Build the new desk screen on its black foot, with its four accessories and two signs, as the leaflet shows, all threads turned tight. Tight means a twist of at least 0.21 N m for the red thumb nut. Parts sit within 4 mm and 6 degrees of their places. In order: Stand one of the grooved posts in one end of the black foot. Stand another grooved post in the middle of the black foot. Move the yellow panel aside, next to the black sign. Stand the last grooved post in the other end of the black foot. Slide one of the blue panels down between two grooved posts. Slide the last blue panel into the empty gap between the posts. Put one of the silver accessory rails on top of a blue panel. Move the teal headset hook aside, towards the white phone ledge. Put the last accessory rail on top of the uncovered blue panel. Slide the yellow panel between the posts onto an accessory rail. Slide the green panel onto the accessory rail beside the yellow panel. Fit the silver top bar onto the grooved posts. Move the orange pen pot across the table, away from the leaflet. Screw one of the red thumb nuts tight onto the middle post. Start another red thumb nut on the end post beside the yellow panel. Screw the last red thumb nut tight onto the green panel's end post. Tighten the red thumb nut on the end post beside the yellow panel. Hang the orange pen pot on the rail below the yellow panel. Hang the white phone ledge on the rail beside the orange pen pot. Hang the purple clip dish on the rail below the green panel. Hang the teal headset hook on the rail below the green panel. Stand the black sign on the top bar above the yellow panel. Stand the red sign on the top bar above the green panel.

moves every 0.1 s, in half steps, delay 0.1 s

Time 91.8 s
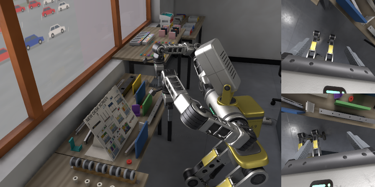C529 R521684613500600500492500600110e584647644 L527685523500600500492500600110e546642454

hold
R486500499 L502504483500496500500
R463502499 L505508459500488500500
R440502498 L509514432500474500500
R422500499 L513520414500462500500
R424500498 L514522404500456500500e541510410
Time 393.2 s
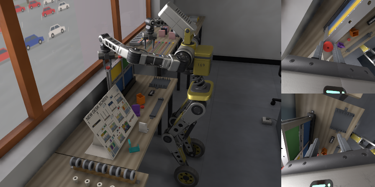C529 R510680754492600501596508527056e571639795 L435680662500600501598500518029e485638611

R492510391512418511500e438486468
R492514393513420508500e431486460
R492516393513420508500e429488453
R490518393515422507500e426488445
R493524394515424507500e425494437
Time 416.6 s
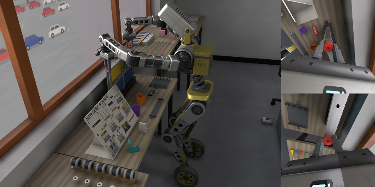C529 R470680766500600500400500495028e542627771 L435680662499600500444500583028e483643611

R500500500500616500500 L499500498500618500500
R500500500500616500500 L500500500500616500500
R500500500502606499500 L500500500500608500500
R500500500502566499500 L500500500500568500500
R500500500500524500500 L500500500500526500500
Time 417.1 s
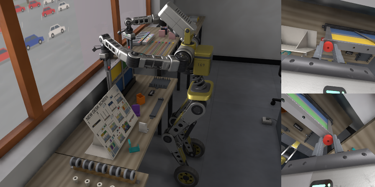C529 R470680766500600500446500584028e542624769 L435680661499600501547500588028e483644610

hold
hold
R500500500500500500510 L500500500500498500510
hold
hold
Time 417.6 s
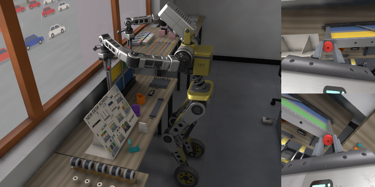C529 R470680766500600500456500590028e542624769 L435680661499600501557500582038e483644610

hold
hold
hold
hold
hold
R500500500500492500500 L500500500500492500500
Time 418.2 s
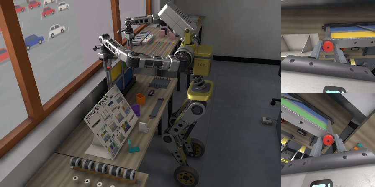C529 R470680766500600500456500590038e542624769 L435680661499600501556500583038e483644610

R500500500500452500500 L500500500500452500500
R500500500500410500500 L500500500500408500500
R500500500500390500500 L500500500500388500500
R500500500500384500500e502506506 L500500500500384500500e503490501
R500500500500384500500 L500500500500382500500
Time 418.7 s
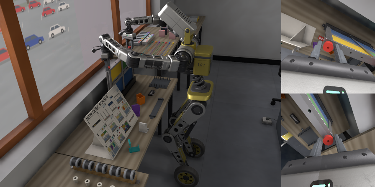C529 R470680766500600500415500552038e542626770 L435680662499600500502500600038e483644611

R500500500500384500500 L500500500500382500500
R500500500500384500500 L500500500500382500500
R500500500500386500500 L502500499500384500500
R500500500500386500500 L502500499500384500500
R500500500500384500500 L500500500500382500500
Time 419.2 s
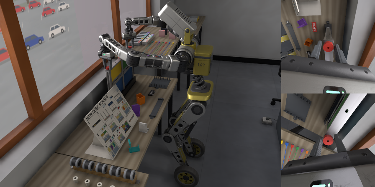C529 R470680766500600500414500448038e542629772 L435680662500600499412500547038e483642611

R500500500500384500500 L501500502500382500500
R500500500500386500500e499506503 L501500502500384500500
R500500500500386500500 L498500501500384500500
R500500500500384500500 L498500501501382502500
R500500500500384500500 L500500500500382500500e503490497
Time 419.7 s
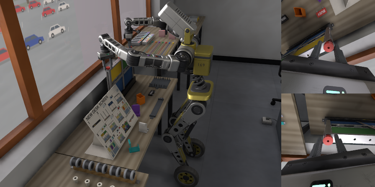C529 R470680766500600500506500400038e542631773 L435680662501600499418500443038e483642612

R500500500500384500500 L500500500500384500500
R500500500500384500500 L500500500500384500500
R500500500500386500500 L500500500500382500500
R500502500499386498500 L499500498500382500500
R500500500499384498500e497502497 L500500500500384500500
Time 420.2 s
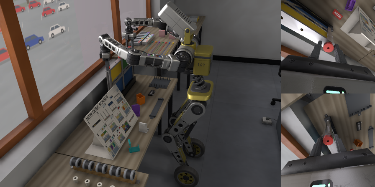C529 R470680766500600500591500459038e541634775 L435680662501600500515500401038e484640611

R499500498500384500500 L498500501500384500500
R500500500500384500500 L500500500500382500500
R501500502500384500500 L500500500499382498500
R500500500500386500500 L499500498499384498500
R500500500500386500500 L500500500500384500500
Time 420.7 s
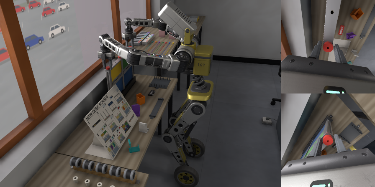C529 R470680766500600500578500562038e541636775 L435680662500600501595500469038e484639611

R500500500500392500500 L500500500500390500500
R500500500500432500500 L500500500500432500500
L500500500500476500500
hold
hold
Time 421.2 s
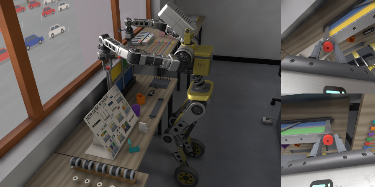C529 R470680766500600500517500599038e541638775 L435680662500600501591500542038e484639610

R500500500500500500500
hold
R500500500500500500482 L500500500500500500482
hold
hold
hold
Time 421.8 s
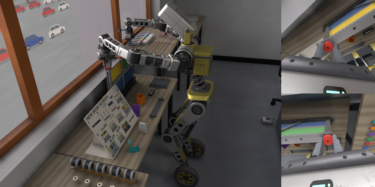C529 R470680766500600500517500599027e541638775 L435680662500600501591500542027e484639610

R500500500500526500500 L500500500500526500492
R500500500500572500492e501490497 L500500500500574500500e501496502
R500500500500604500500 L500500500500606500500
R500500500500614500500 L500500500500616500500
R500500500500614500500 L501500502500616500500
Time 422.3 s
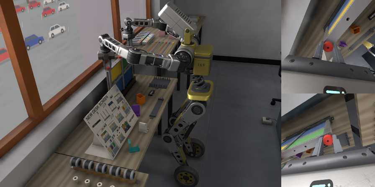C529 R470680766500600500559500581027e541636775 L435680662500600501600500496027e484639611

R500500500500616500500 L501500502500616500500
R500500500500616500500 L501500502500618500500
R500500500500614500500e501488496 L500500500500618500500
R500500500500614500500 L500500500500618500500
R500500500500616500500 L502500499500618500500
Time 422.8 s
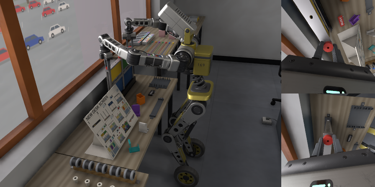C529 R470680766500600500599500486027e541634774 L435680662501600500541500409027e484640611

R500500500500616500500 L503500501500618500500
R500500500500616500500 L500500500500616500500
R500500500500616500500 L500500500500616500500
R500500500500616500500e502488495 L502500499500618500500
R500500500500614500500 L502500499500618500500
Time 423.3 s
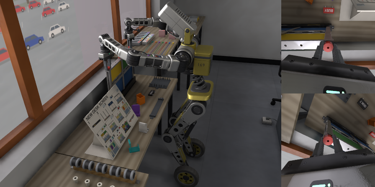C529 R470680766500600500533500406027e541633774 L435680662500600499437500422027e484642611

R500500500500614500500 L500500500499618498500
R500500500500616500500 L500500500499618498500
R500500500500616500500 L500500500500618500500
R500500500500614500500e504486494 L502500499500616500500
R500500500500614500500 L500500500499616498500
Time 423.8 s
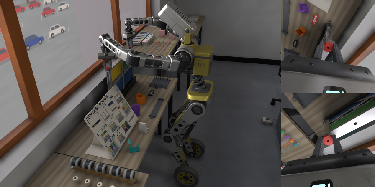C529 R470680766500600500432500427027e542630773 L435680662499600499402500522027e483643611

R500500500500616500500 L499500498499618498500
R500500500500616500500 L499500498499618498500
R500500500500616500500 L499500498499618498500e503498497
R500500500500616500500 L499500498499616498500
R500500500500614500500 L500500500500616500500
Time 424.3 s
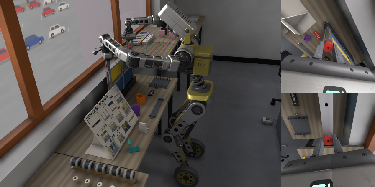C529 R470680766500600500403500526027e542627771 L435680662499600500476500597027e483643611

R500500500500614500500e500484489 L500500500500618500500
R500500500500590500500 L500500500500592500500
R500500500500544500500 L500500500500544500500
hold
hold
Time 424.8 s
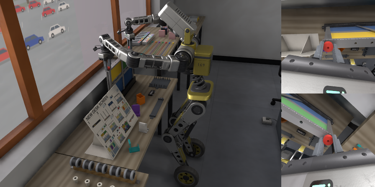C529 R470680766500600500455500589027e542624769 L435680662499600501557500582027e483644610

R500500500500500500511 L500500500500500500511
hold
hold
hold
R500500500500492500500 L500500500500492500500
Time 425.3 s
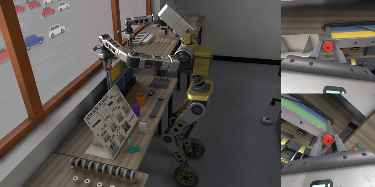C529 R470680766500600500455500589038e542624769 L435680662499600501557500582038e483644610

R500500500500452500500 L500500500500450500500
R500500500500408500500 L500500500500406500500
R500500500500388500500 L500500500500388500500
R500500500500386500500 L500500500500384500500
R500500500500386500500 L502500499500382500500
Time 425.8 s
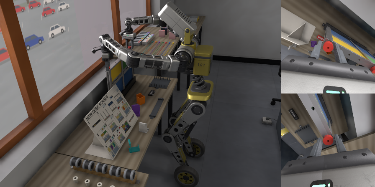C529 R470680766500600500409500541038e542626771 L435680662499600500492500600038e483644610

R500502500500384500500 L502500499500382500500
R500500500500384500500 L500500500500384500500e503488501
R500500500500384500500 L500500500500384500500
R500500500500386500500e501504502 L500498500500382500500
R500500500500386500500 L500500500500382500500
